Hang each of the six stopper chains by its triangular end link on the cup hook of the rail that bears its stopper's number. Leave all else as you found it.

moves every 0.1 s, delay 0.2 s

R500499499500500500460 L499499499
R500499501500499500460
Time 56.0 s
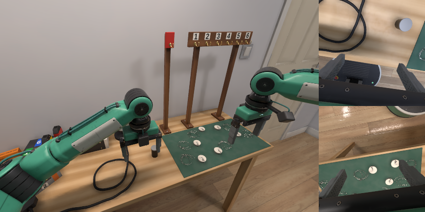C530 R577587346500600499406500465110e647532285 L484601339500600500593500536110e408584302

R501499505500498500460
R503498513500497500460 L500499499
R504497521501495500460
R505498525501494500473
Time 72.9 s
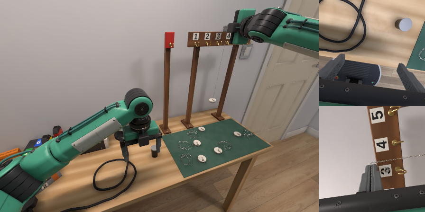C530 R573500424485503599501600497001e636522300 L484600339500600500593500536110e408584302

R497502486
R498501492
hold
hold
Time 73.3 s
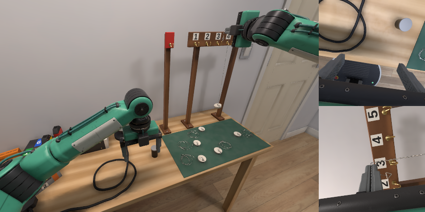C530 R572502417485503599501600497001e639527298 L484601339500600500593500536110e408584302

hold
hold
hold
hold
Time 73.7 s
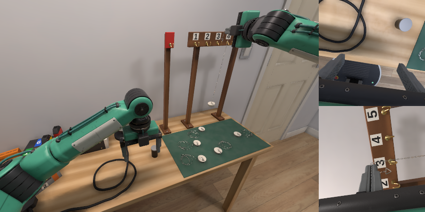C530 R572502417485504599501600497001e640528297 L484601339500600500593500536110e408584302

hold
hold
hold
hold
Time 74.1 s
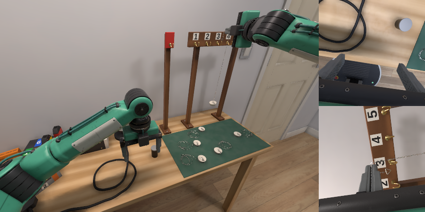C530 R572502417485504599501600497001e640528297 L484601339500600500593500536110e408584302

hold
hold
hold
hold
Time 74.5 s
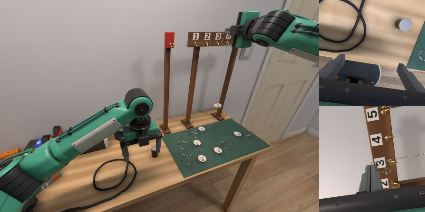C530 R572502417485504599501600497001e640528297 L484601339500600500593500536110e408584302

R499496504
R498494510
R498496513
R499500512
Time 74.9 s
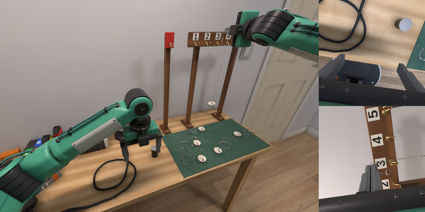C530 R572501419485503599501600497001e639527298 L484601339500600500593500536110e408584302

R499504508
R498506503
R499505499
R501503496
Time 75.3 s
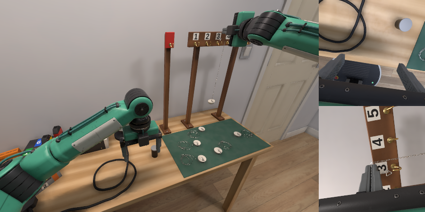C530 R571502423485504599501600497001e637524300 L484601339500600500593500536110e408584302

R502501494
R502499493
R503498493
R503498492
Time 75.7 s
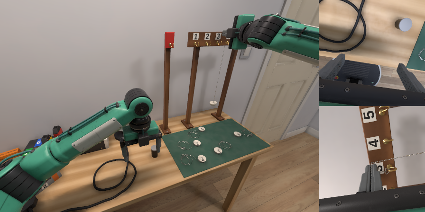C530 R572504422485503599501600497001e638526300 L484601339500600500593500536110e408584302

R502499492
R501500493
R501504495
R501509496
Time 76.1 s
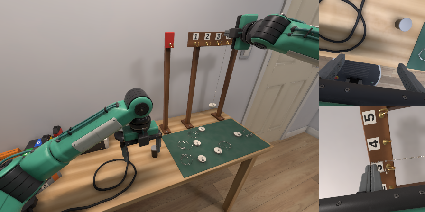C530 R573504420485503599501600497001e639528298 L484601339500600500593500536110e408584302

R501514497
R500518497
R499524499
R499530500
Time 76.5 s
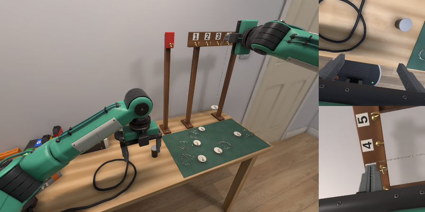C530 R574509419485503599501600497001e641531298 L484601339500600500593500536110e408584302

R499530500
R499525500
R499516500
R498508500
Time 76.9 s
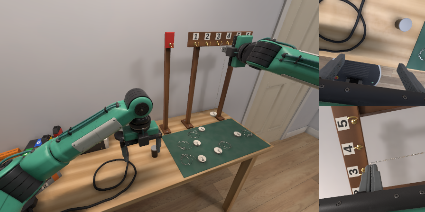C530 R573521419485503599501600497001e643538298 L484601339500600500593500536110e408584302

hold
hold
R500499498
hold
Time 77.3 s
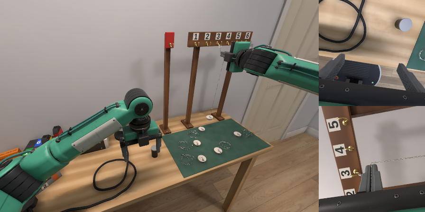C530 R573525420485503599501600497001e643540299 L484601339500600500593500536110e408584302

hold
hold
hold
hold
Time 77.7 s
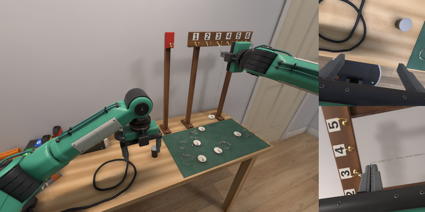C530 R573525420485503599501600497001e644540299 L484601339500600500593500536110e408584302

hold
hold
hold
hold
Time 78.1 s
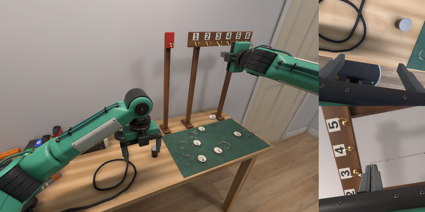C530 R573525420485503599501600497001e644540299 L484601339500600500593500536110e408584302

hold
hold
hold
hold
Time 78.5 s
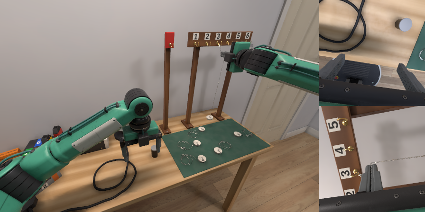C530 R573525420485503599501600497001e644540299 L484601339500600500593500536110e408584302

hold
hold
hold
hold
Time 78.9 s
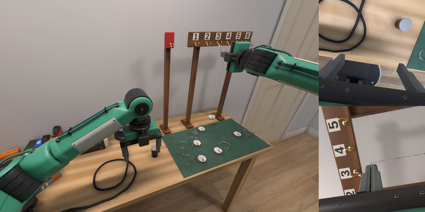C530 R573525420485503599501600497001e644540299 L484601339500600500593500536110e408584302

hold
hold
hold
hold
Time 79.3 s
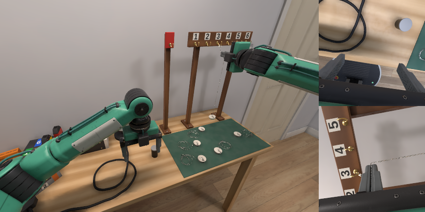C530 R573525420485503599501600497001e644540299 L484601339500600500593500536110e408584302

hold
hold
hold
hold
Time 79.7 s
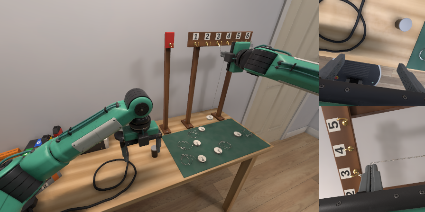C530 R573525420485503599501600497001e644540299 L484601339500600500593500536110e408584302

hold
hold
hold
hold
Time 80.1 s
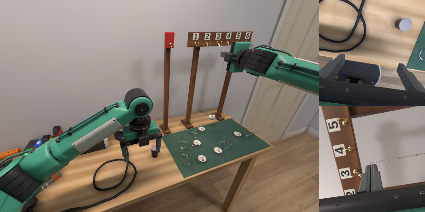C530 R573525420485503599501600497001e644540299 L484601339500600500593500536110e408584302

hold
hold
hold
hold
